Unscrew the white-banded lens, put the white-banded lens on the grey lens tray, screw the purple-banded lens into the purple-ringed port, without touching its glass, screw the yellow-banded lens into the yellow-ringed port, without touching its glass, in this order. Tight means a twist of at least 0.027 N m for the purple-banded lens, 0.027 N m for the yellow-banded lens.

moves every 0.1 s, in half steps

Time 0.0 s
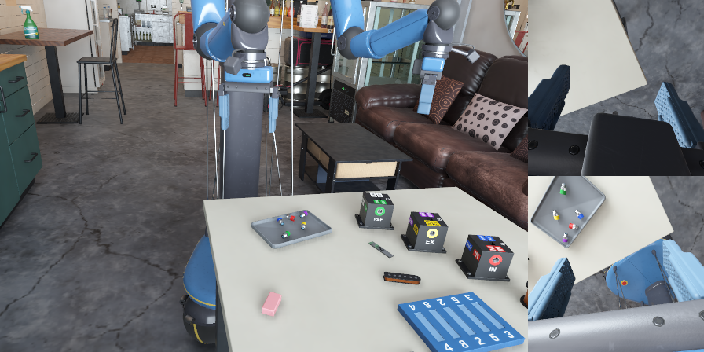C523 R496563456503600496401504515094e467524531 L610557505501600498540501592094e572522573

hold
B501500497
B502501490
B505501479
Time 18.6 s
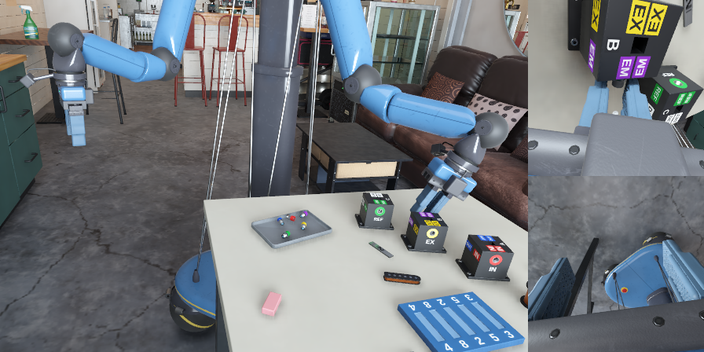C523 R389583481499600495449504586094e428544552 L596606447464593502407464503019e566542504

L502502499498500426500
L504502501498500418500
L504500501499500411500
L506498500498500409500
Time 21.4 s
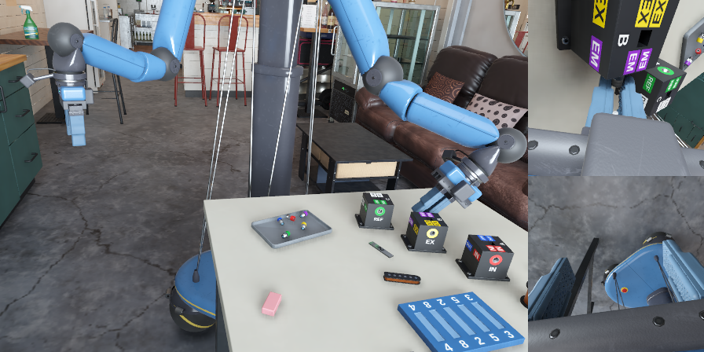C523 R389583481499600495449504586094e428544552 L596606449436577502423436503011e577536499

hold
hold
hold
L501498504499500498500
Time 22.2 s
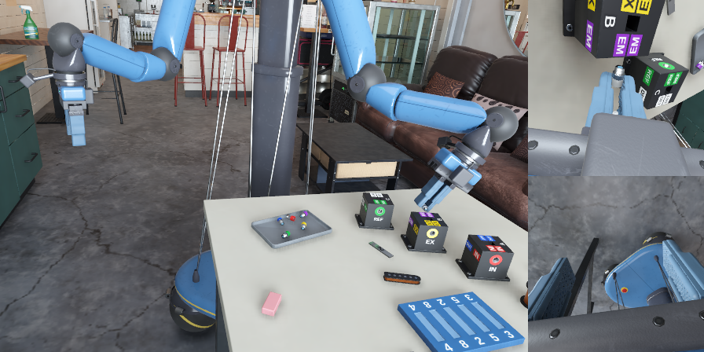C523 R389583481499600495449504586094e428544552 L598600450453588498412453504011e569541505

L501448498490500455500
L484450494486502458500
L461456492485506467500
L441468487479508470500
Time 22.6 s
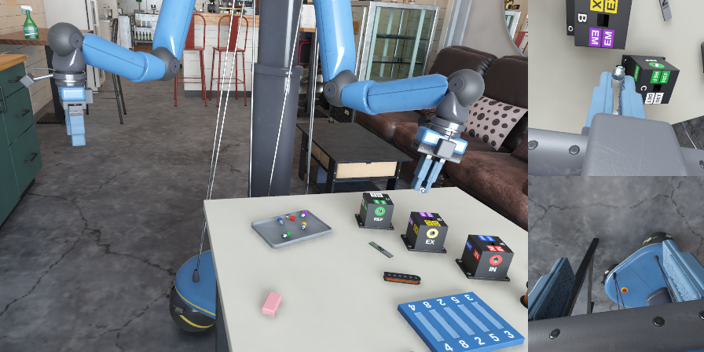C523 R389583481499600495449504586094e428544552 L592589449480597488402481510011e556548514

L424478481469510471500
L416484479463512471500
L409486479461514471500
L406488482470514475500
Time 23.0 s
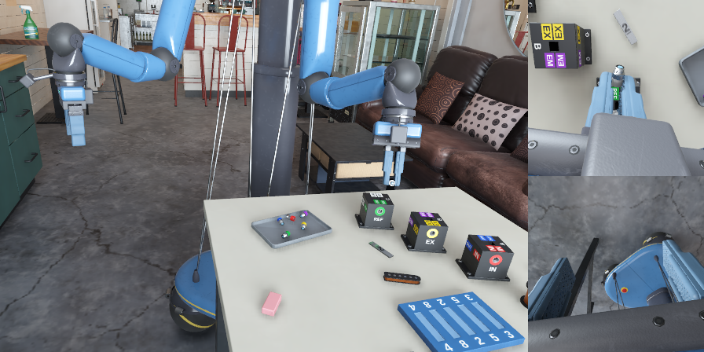C523 R389583481499600495449504586094e428544552 L573586444499593464402507521011e540551532

L403494485484516479500
L403504485491518482500
L403512485491518482500
L403518487498518486500
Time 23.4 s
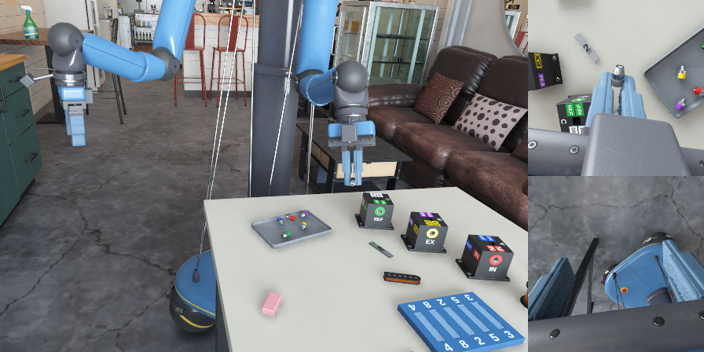C523 R389583481499600495449504586094e428544552 L554586442507590458407522531011e538550544

L402524491512518492500
L403528495526518497500
L401534496535520501500
L401536496540520504500
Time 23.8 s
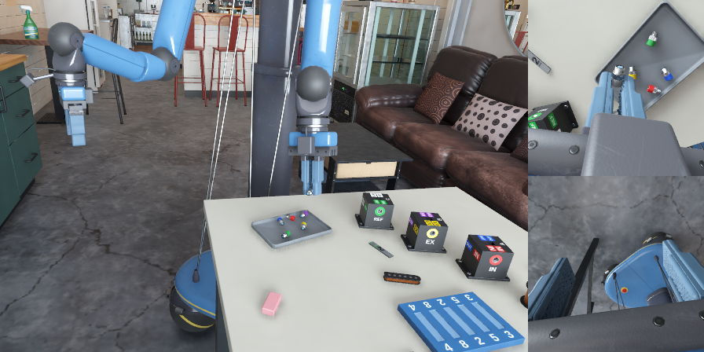C523 R389583481499600495449504586094e428544552 L533592441506596472414519547011e541551535

L402534498541520505500
L415528500537516506500
L436520501529512507500
L461510500518508504500
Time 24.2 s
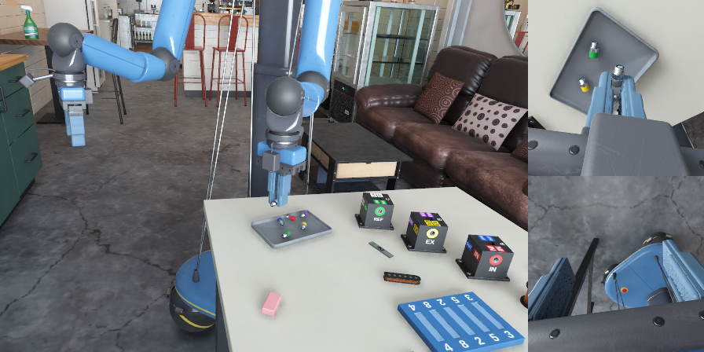C523 R389583481499600495449504586094e428544552 L513599441501600499420501561011e536550519

L485502500507504502500
L498500501
hold
hold
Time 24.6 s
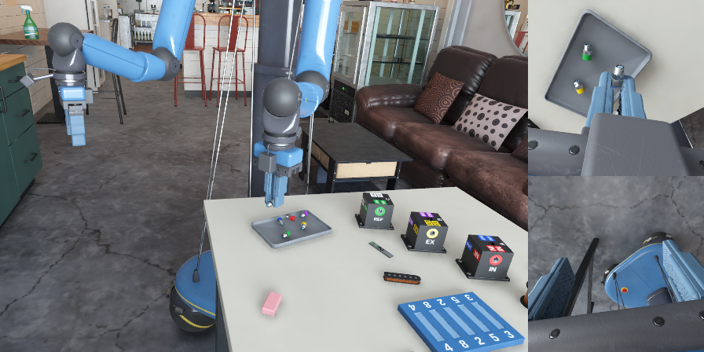C523 R389583481499600495449504586094e428544552 L512599441500600500421500561011e535549517

L500508500
L500518500
L501532502
L501546504
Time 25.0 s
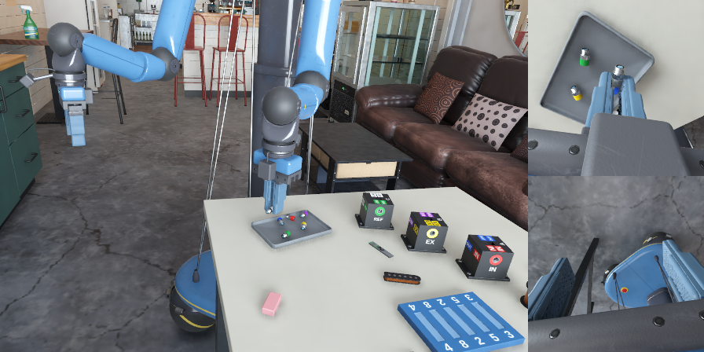C523 R389583481499600495449504586094e428544552 L512605441500600500421500561011e536549517

L501548504
L501540502
L501530502
L500524500
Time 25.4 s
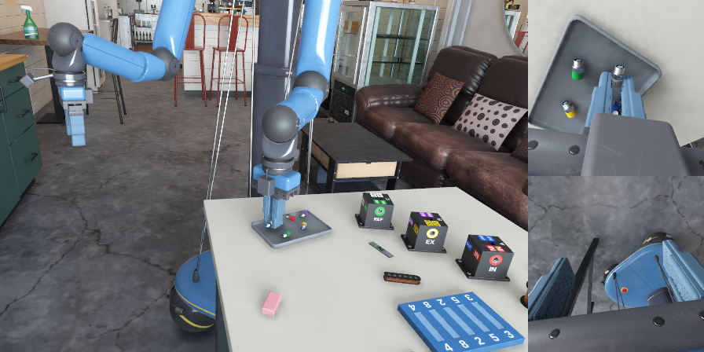C523 R389583481499600495449504586094e428544552 L513613441500600500421500561011e536549518

L500516500
L500510500500500500510
L500506500500500500507
L500502500
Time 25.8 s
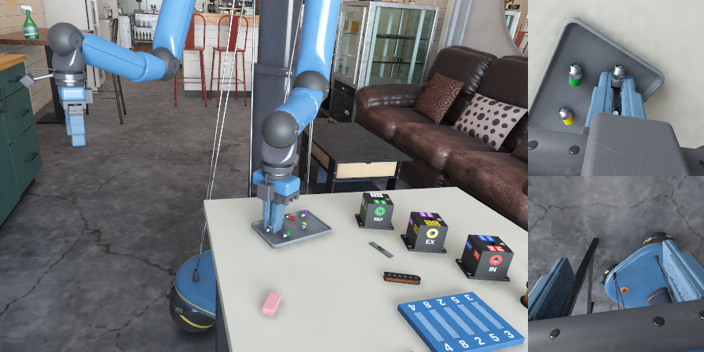C523 R389583481499600495449504586094e428544552 L513616441500600500421500561011e536549517

hold
hold
hold
hold
hold
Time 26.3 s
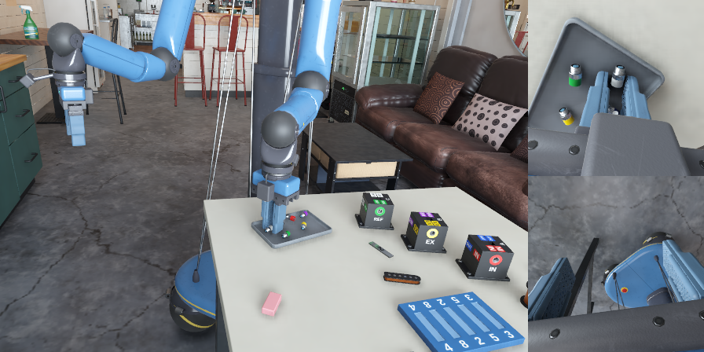C523 R389583481499600495449504586094e428544552 L513616441500600500421500561018e536549517

L501488502
L503476503500500500503
L511466511
L525464524500500500508
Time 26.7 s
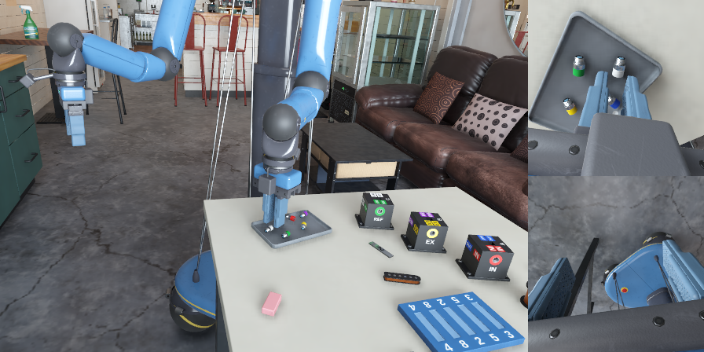C523 R389583481499600495449504586094e428544552 L514611442500600500421500561021e536550519

L542472538
L555482551500500500505
L563490555
L561492556500500500503
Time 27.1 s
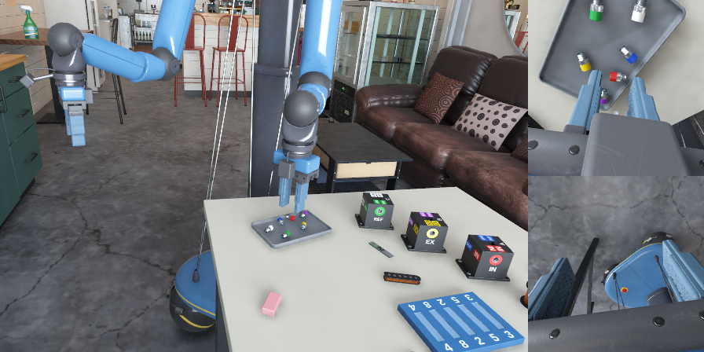C523 R389583481499600495449504586094e428544552 L525606452500600500421500561031e540551531

L549494545
L534496532
L517498516
hold
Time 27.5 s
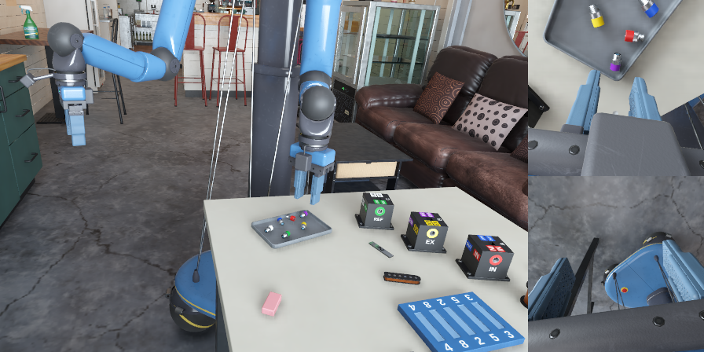C523 R389583481499600495449504586094e428544552 L533605460499600500421500561034e541550539

hold
hold
L496508495500500500483
L493516489500498500500
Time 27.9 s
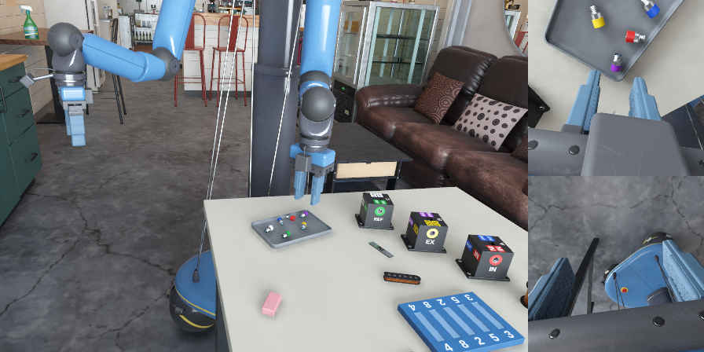C523 R389583481499600495449504586094e428544552 L533606459500600500421500561034e541550539

L489524484
L489528484
L493524489
L499518496
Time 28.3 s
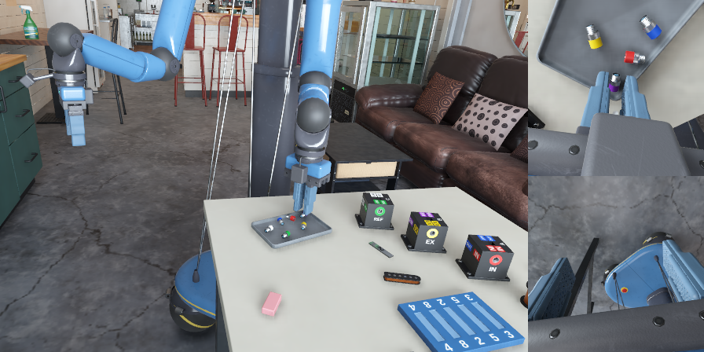C523 R389583481499600495449504586094e428544552 L531611457500600500420500561017e541551536

L500512500
L501508502
L504504499
L509500494
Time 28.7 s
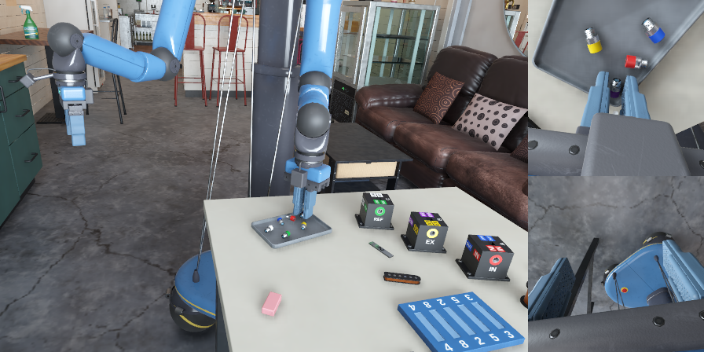C523 R389583481499600495449504586094e428544552 L531614456500600500420500561017e541551536

L508500492
L507502494
L504506499
L502510501
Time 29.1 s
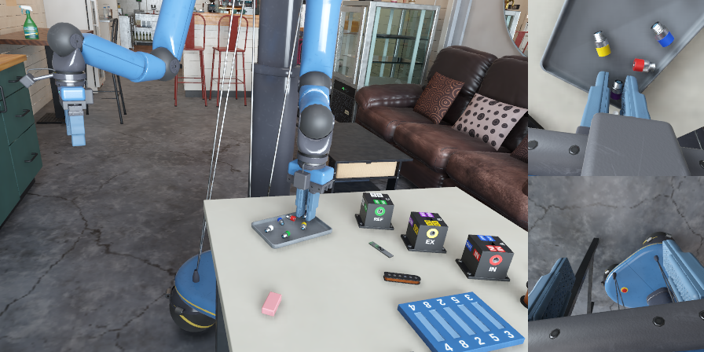C523 R389583481499600495449504586094e428544552 L532614455500600500420500561017e540551534

hold
L500502500
L500500500500500500491
hold
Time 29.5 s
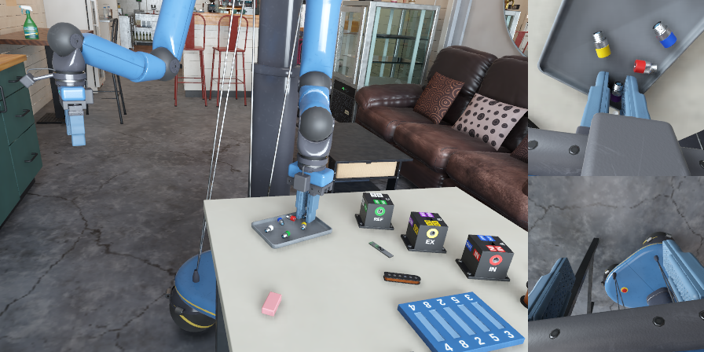C523 R389583481499600495449504586094e428544552 L533616455500600500420500561017e540551534

hold
hold
hold
hold
L498494499500510500496
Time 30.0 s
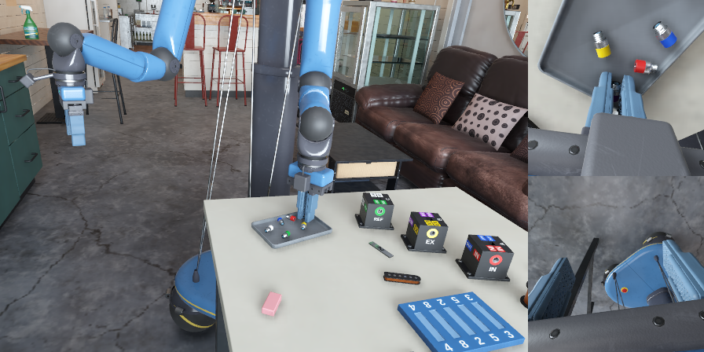C523 R389583481499600495449504586094e428544552 L533616455500600500420500561011e540551534

L495490497500522500504
L493494496500544500500
L493500496500560500500
L495504497500544500500
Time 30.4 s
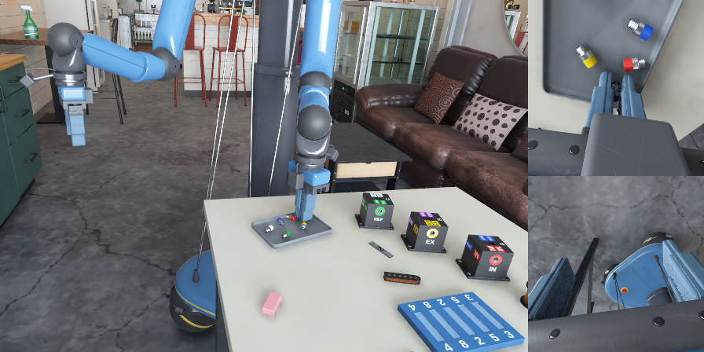C523 R389583481499600495449504586094e428544552 L531615454500600500446500584011e540551534

L498506499500520500510
L498504501500506500507
hold
L502500501
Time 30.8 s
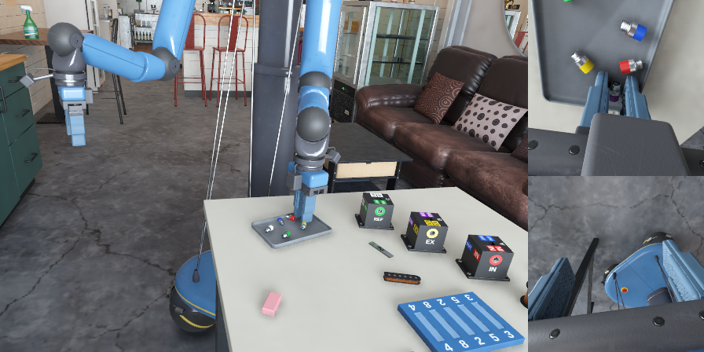C523 R389583481499600495449504586094e428544552 L531616454500600500450500587018e540551533

L507500504
L510500506
L510500508
L510500506
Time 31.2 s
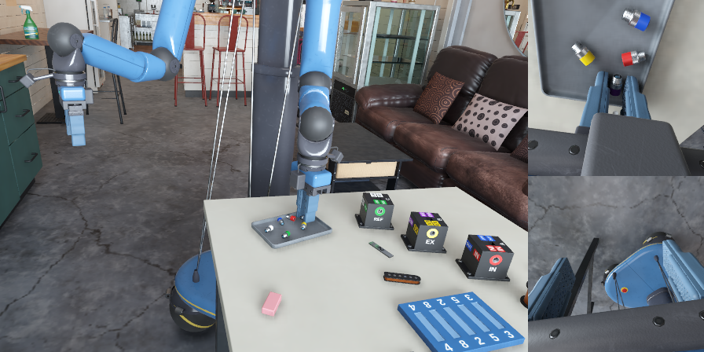C523 R389583481499600495449504586094e428544552 L533616455500600500450500587018e540551534

L507498504500500500490
L505498503
hold
L500500500
